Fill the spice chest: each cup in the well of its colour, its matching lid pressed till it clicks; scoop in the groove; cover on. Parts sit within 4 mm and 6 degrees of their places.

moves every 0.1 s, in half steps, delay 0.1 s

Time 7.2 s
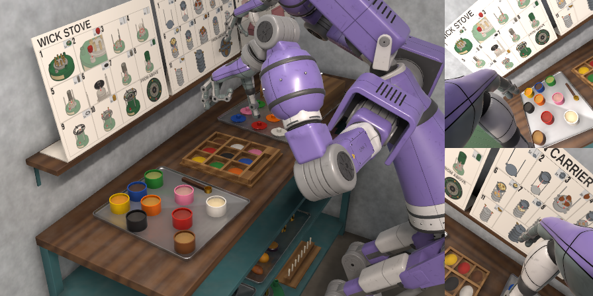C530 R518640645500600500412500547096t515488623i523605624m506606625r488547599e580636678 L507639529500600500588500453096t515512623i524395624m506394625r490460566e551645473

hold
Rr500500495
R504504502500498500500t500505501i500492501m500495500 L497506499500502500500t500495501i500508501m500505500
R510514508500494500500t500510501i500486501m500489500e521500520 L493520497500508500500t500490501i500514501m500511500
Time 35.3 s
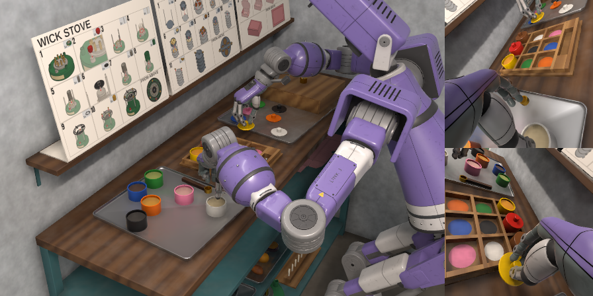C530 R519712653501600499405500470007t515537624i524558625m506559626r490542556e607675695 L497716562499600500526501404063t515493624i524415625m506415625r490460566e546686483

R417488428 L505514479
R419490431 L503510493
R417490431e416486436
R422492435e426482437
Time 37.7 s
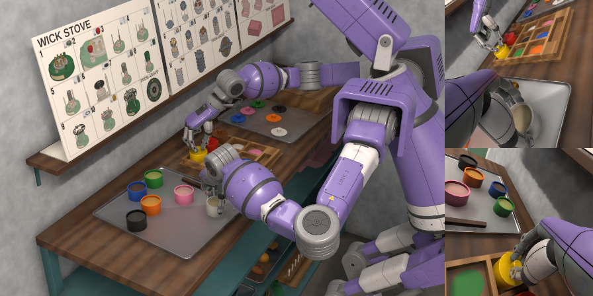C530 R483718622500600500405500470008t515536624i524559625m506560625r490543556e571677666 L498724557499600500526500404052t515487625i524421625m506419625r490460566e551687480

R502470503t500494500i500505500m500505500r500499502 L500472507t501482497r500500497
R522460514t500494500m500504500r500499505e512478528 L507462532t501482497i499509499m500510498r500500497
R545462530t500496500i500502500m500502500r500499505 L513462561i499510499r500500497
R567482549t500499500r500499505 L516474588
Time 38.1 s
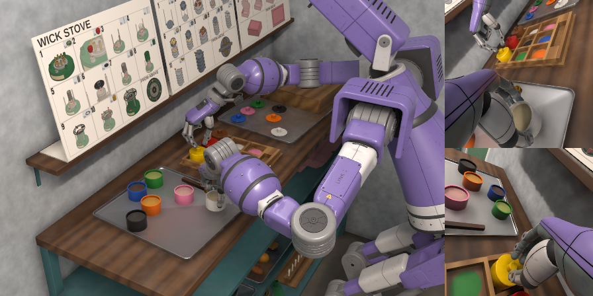C530 R485713623500600500405500470019t515530624i524564625m506565625r490542558e572675668 L498719559500600500526500404048t515484624i524421625m506420625r490460563e549686481

R581502559m500499500r500499505 L520486605t500483497i499509499r500500497
R588512561r500499505 L521492609
R592512563 L522492614502500499500
R590512562e589502560 L522494611r500499498
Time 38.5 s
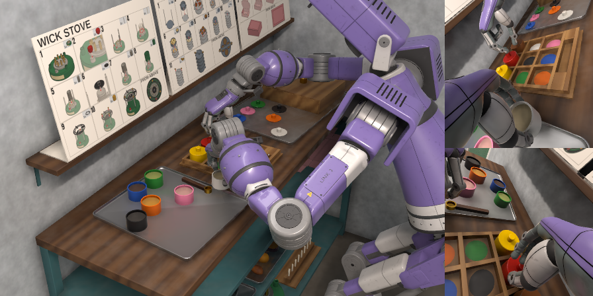C530 R501712634499600500405499470020t515529624i524564625m506564625r490541564e586676683 L502715580500600500526500404048t515484624i524421625m506421625r490459559e538693495

R592514563 L523494612
R592514563 L523494612
R590514562 L521494609r500499499
R589514560 L523494608
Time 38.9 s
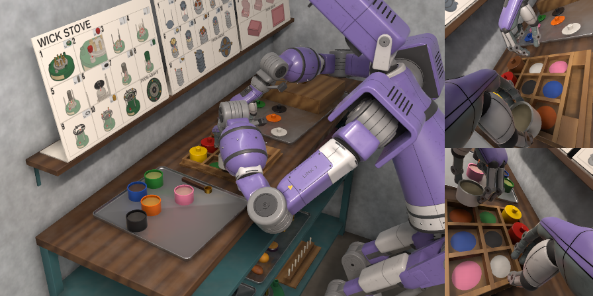C530 R520714648499600500404499470020t515529624i524564625m506564625r490540566e606677695 L507714604501600500527500404048t515484624i524422625m506421625r490459557e529699517

R589514563 L522494611
R585512561 L522494606
R580512557 L520496600
R568514546 L516500584
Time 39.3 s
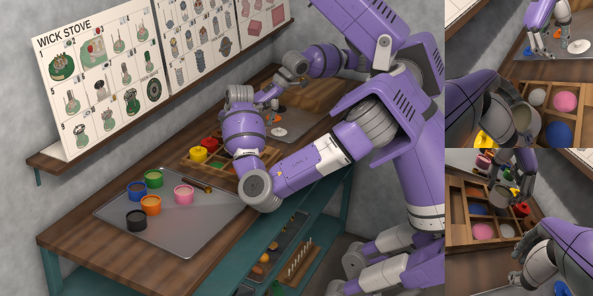C530 R538717661500600500405500470020t515529624i524564625m506564625r490540566e628674701 L511713627501600500526500404048t515484624i524422625m506421625r490458556e526700539

R550518534 L513504566
R532518522 L508510543
R518518512 L505514521
L500510507
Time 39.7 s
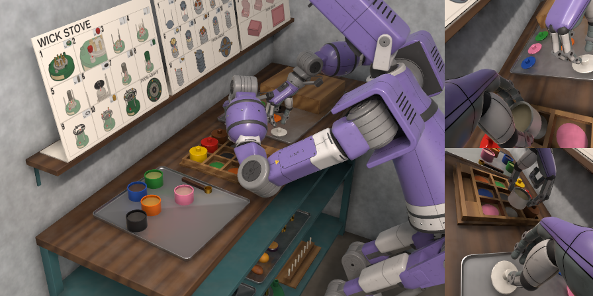C530 R550720668500600500405500470020t515529624i524564625m506564625r490540566e642670701 L514714641500600500526500404048t515484624i524422625m506421625r490458556e527700552

hold
L500502500
hold
R500502500 L502502499
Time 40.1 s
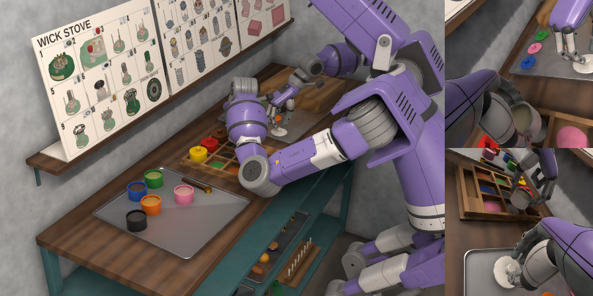C530 R550722669500600500405500470020t515529624i524564625m506564625r490540566e643670701 L514715642500600500526500404048t515484624i524422625m506421625r490458556e527700553

R500510500e498496501 L502510499
R499520498 L503522498
R498522501 L502528496
R500520500 L501526497
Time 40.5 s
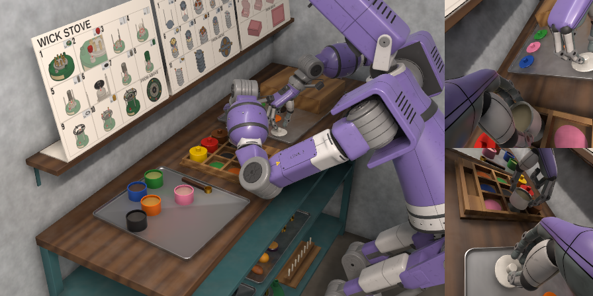C530 R550724669500600500405500470020t515529624i524564625m506564625r490540566e643670701 L514718642500600500526500404048t515484624i524422625m506421625r490458556e528702552

R500512500 L500524500
L498520501
R500502500 L500512500
hold
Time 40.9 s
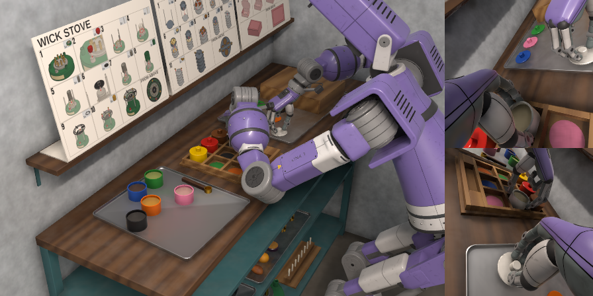C530 R550726669500600500405500470020t515529624i524564625m506564625r490540566e643671701 L514723642500600500526500404048t515484624i524422625m506421625r490458556e529704551

hold
hold
R500502500500502500500t500505500i500496500m500495500 Lt500491499i499504499m500505499
L500500500500502500500t501500500i500501500m500501500
Ri500496500m500495500 Lt500501500i500499500m500499500
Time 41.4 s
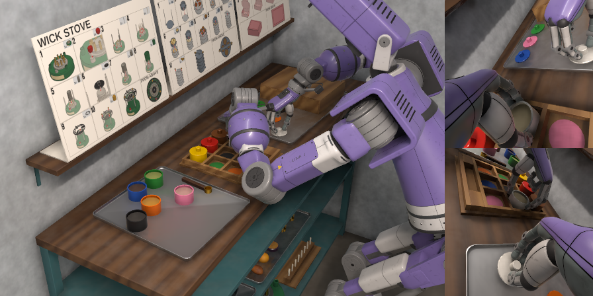C530 R550726669500600500404500471019t515530624i524563625m506563625r490540566e643671701 L514723642500600500526500404048t514484624i524421625m506420625r490458556e529704550

Rt500505500i500495500m500495500 L498498501500500500500t500502500i500498500m500498500
R499502498500498500500t500506500i499500500m500494500 L500484500t500502500i500498500m500498500
R500500500m500500499 L498470497500498500500t500502500i500497500m500497500
R500490500t500503499i499498500m500498499 L484460477500496500500t500506500i500495500m500495500r500501503
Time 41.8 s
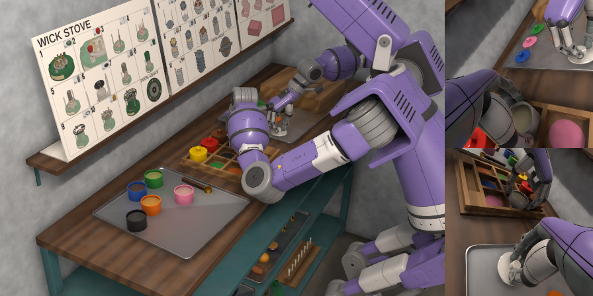C530 R550726669500600500404500471010t515533625i524559626m506558626r490540566e643671701 L514722642500600500526500403053t514487624i524419625m506418625r490458556e529703551

R496476498t501509497i499494499m500495498r500500499 L466460453500492500500t501505500m500496500r500501505
R480460485t501514495i499490497m500491496r500500497 L450474427500492500500m500498500r500501505
R460454469t501518493i498489496m499490495 L441490414500492500500r500501506
R438462455m499491496r500500497 L436500406500492500500r500501505
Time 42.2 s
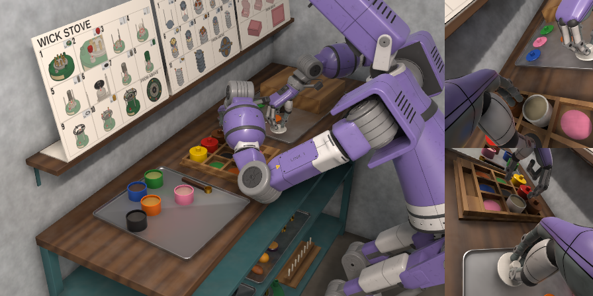C530 R549722668500600500404500470008t515535625i524559626m506557626r490540565e641671701 L508714633500600501530501405063t515492624i524414625m506414625r490459561e526701544

R422474446t501518493i498491497r500500497 L434502407500492500500
R415480442e392518484 L435502409500492500500
R416480441r500500497e393510478 L437502407499492498500
R419480441e400506474 L436502406499490498500
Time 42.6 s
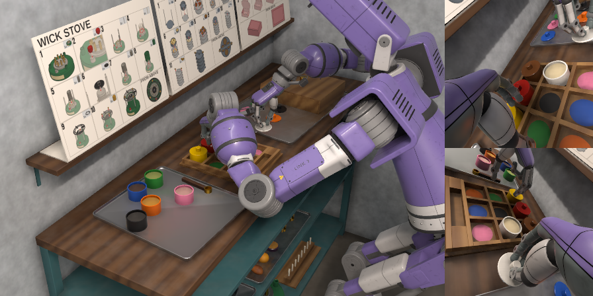C530 R534715657501600500405500470007t515536624i523558626m506556625r490541561e622675700 L495715613500600501536501407063t515492624i524414625m506414625r490460566e526699528

R427484446t501517494i499490496r500501497 L437502407498490501500
R439490457 L437500407498492501500
R453498467 L438500409500492500500
R470506477r500501498 L436502406500492500500
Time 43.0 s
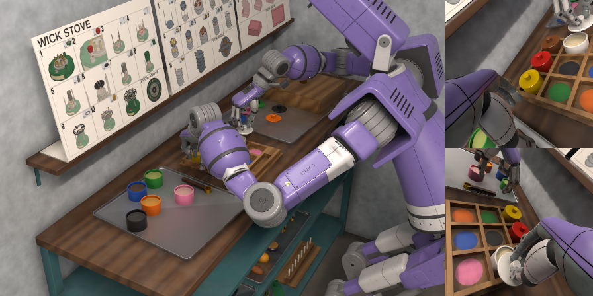C530 R518712646501600500405501470006t515536624i525558625m506556625r490541558e603676694 L481715593500600500542500409063t515492624i524414625m506414625r490460566e528695514

R485510488 L435502409500492500500
R495510496 L436502406500490500500
L437500407500490500500
L437500407498492501500
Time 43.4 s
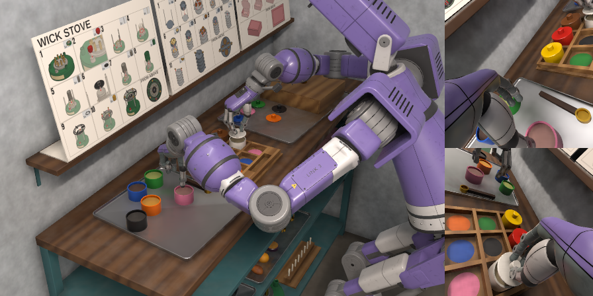C530 R514714643500600500405500470006t515536624i525558625m506556625r490542556e598677691 L468715573500600501548501412063t515492624i524414625m506414625r490460566e530691505

L434500407498492501500
L440502412500492500500
L443502416500490500500
L452506429498492501500
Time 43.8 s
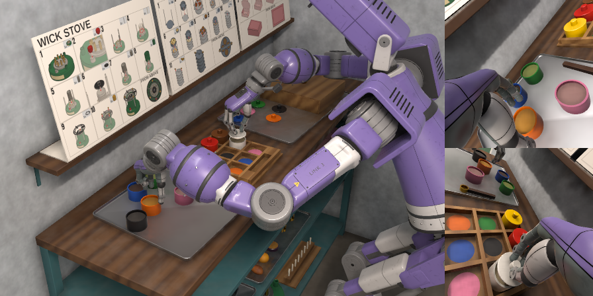C530 R514714643500600500405500470006t515536624i525558625m506556625r490542556e598677691 L455715553500600501553501415063t515492624i524414625m506414625r490460566e529687502

L461510442498492501500
L475514464498494501500
L486516483
hold
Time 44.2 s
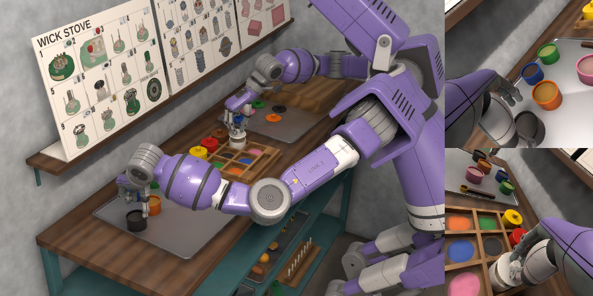C530 R514714643500600500405500470006t515536624i525558625m506556625r490542556e598677691 L446717541500600501557501418063t515492624i524414625m506414625r490460566e527684502

L499504498
hold
hold
R500510500 L500510500
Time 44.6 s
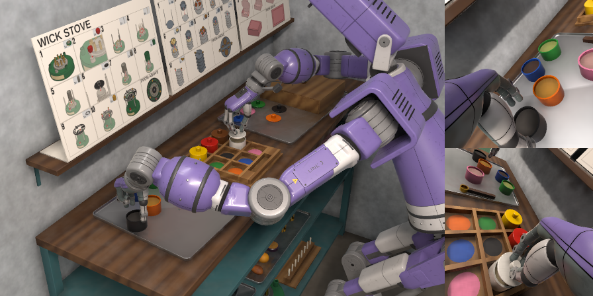C530 R514714643500600500405500470006t515536624i525558625m506556625r490542556e598677691 L446718540500600500557500418063t515492624i524414625m506414625r490460566e527684503

R499520498 L500522500
R499524498 L500526500
R500524500 L500522500t500497500i500503500m500503500
R500528500 L500514500t500495500i500506500m500508500
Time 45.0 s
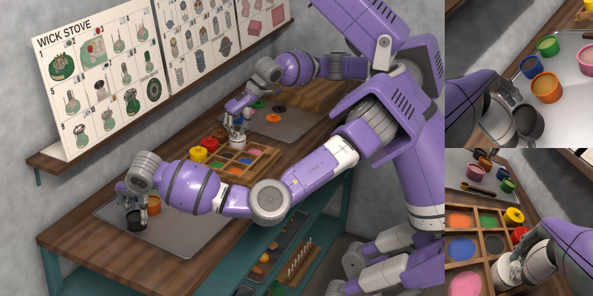C530 R514717642500600500405500470006t515536624i525558625m506556625r490542556e599679691 L446722540500600500557500418063t515492624i524414625m506414625r490460566e528686503

R501532502t501513496i498493498m500495498r500501500 L500506500t500495500m500506500
R501532502t500505499i499498500m500499500r500501500 L498504501t500495500i500505500m500505500
R501528502t500499500i500501500m500501500r500499500 Lt500496500i500505500m500504500
R501514502i500502500m500502500r500499500 Lt500501500
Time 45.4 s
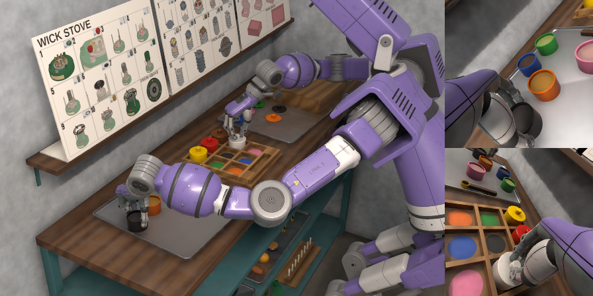C530 R514718642499600499405499470006t515535624i525558625m506556625r490543556e599680690 L446724540500600500557501418052t515488624i524420625m506420625r490460566e528686503

R501498502t500498500i500503500m500503500 L497498502t500494500i499502500m500502500
R500484500t500497500i500503500m500503500 L498486501t500487499i499504500m500504499r500500497
R502470503t500495500i500505500m500507500r500500502 L501468502t501480497i499506499m500506498
R515460521r500499505e516474516 L508446509t501482497m500507498r500500497
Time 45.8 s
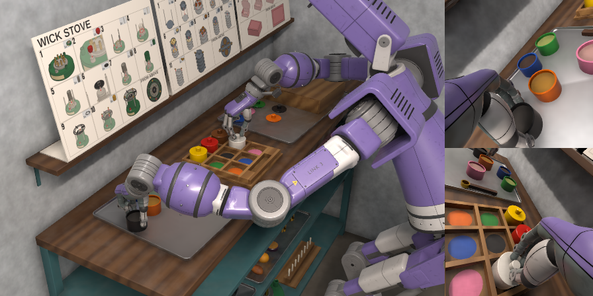C530 R514717642501600500405500470012t515533624i525561625m506559625r490542556e599679690 L446723540500600500557500418050t515487625i524422625m506422625r490460565e528686503

R527464547i499503500r500499505e538472527 L519438524500504500500t501482497i499510499m500510498r500500497
R541480571t500499500r500499506 L537454555500508500500m500511498
R550502587r500499505 L554480579500508500500r500500497
R555512595m501500500r500499504 L565494591500510500500r500499497
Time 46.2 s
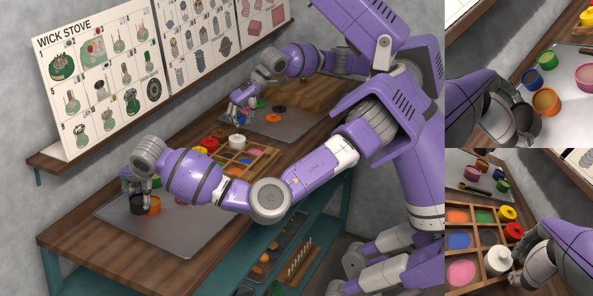C530 R519711651500600500405500470020t515529624i524564625m506564625r490541561e606675695 L450712546499600500555500417048t515485624i524422626m506422625r490460561e528684502

R554512594 L565500591501510497500
R554512597r500500501 L567502595501510497500
R554514597r500500501 L564502594502510499500r500499498
R555514595e572482509 L566500593502510499500
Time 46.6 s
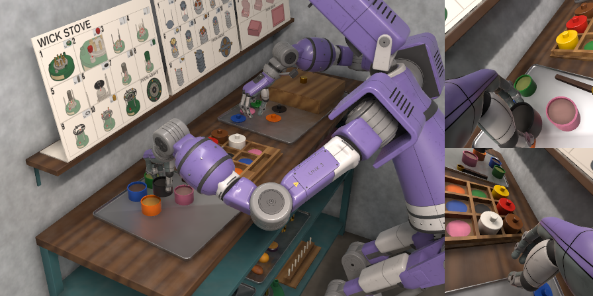C530 R530713671500600500405500470020t515529624i524564625m507564625r490540565e623673700 L463712565500600500549500413048t515485624i524423626m506422625r490459558e529689503

R556514597e568478507 L566502593502510499500
R555512595e563480503 L564500594500510500500r500499499
R553514592e549484501 L563500593500510500500
R550512592 L563500593502510499500
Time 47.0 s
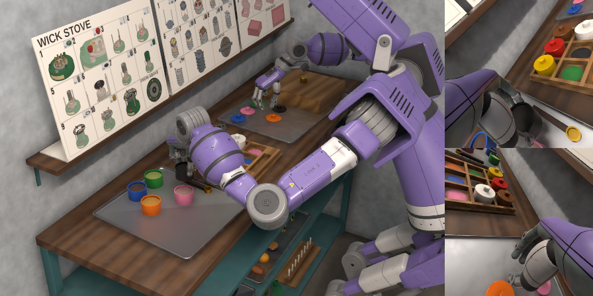C530 R542716692500600500405500470020t515529624i524564625m507564625r490540566e638669702 L477712585500600500543500410048t515485624i524423626m506422625r490458556e528693510

R549512586 L566502593502512499500
R540514570 L565500591500510500500
R532518553 L565500591500510500500
R518518534 L560500588500510500500
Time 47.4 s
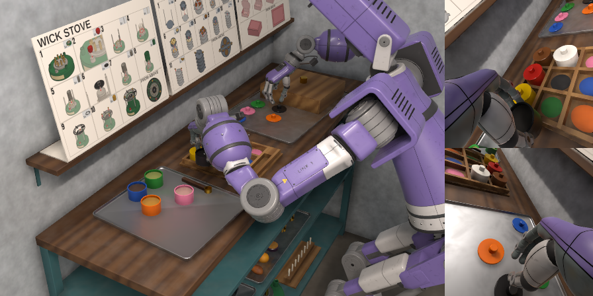C530 R552718709500600499405500470020t515529624i524564625m507564625r490540566e645667702 L490712605500600500536500407048t515485624i524423626m506422625r490457556e526697522

R510516518 L557502584502510499500
R505512507 L551504572502510499500
L539508553500510500500
L525512534
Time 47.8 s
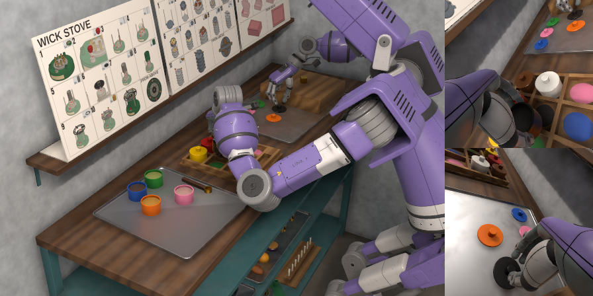C530 R554722714500600500405500470020t515529624i524564625m507564625r490540566e646668701 L502713623500600500529500404048t515485624i524423626m506422625r490457556e525699536

L512516518
hold
L501504502
hold
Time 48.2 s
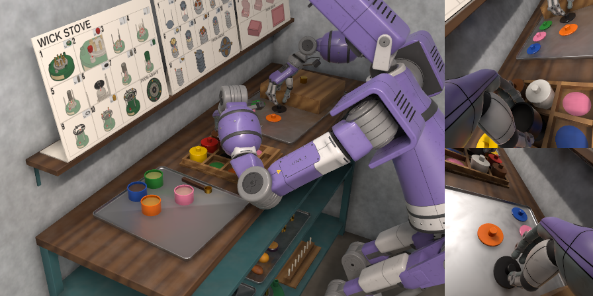C530 R554722714500600500405500470020t515529624i524564625m507564625r490540566e646668701 L506715628500600500527500404048t515485624i524423626m506422625r490457556e526701540

hold
R500510500 L500510500500502500500
R500518500 L499520503
R500522500 L499524503500500500500
R500520500 L500524500
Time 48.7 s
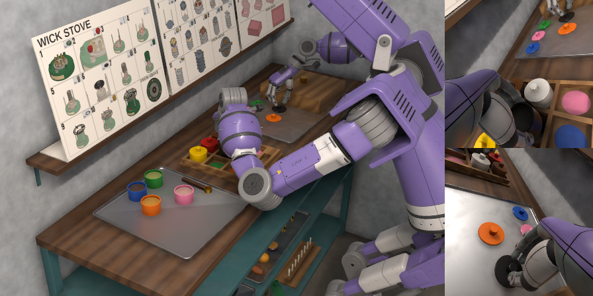C530 R554724714500600500405500470020t515529624i524564625m507564625r490540566e646668701 L506717628500600500526500403048t515485624i524423626m506422625r490457556e527701540

R500512500 L500524500
R500506500 L500522500
L500512500
L500504500
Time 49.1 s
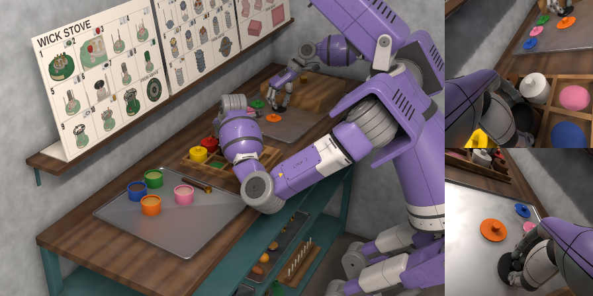C530 R554726714500600500405500470020t515529624i524564625m507564625r490540566e646669701 L506722628500600500526500404048t515485624i524423626m506422625r490457556e528703539

hold
hold
Rt500504500i500496500m500495500 Lt500491499i500505499m500505499
R500500500500502500500 L500500500t500500501i500501500m500501500
Rt500504500i500496500m500495500 Lt500501500i500499500m500499500
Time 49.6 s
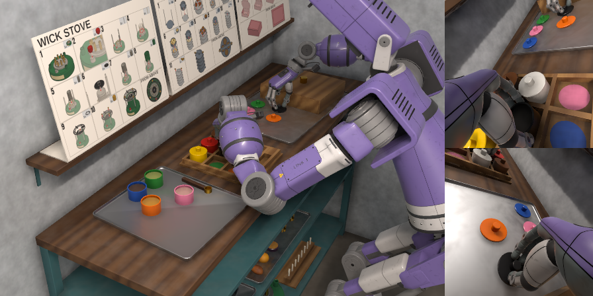C530 R554726714500600500404500470017t515530624i524563625m507562625r490540566e646669701 L506723628500600500526500404049t515486624i524423625m506422625r490457556e528704538

R500498500500500500500t500504500i500495500m500495500 L500498500t500501500i500498500m500498500
R499486498t500504500m500495500 L500486500t500501500i500497500m500497500
R495470493t500499500i500495500m500494500 L496472498t500502500i500497500m500497500
R484460472t501504499i500499500m499498499 L482460488500494500500t500505500i500494500m500494500r500501504
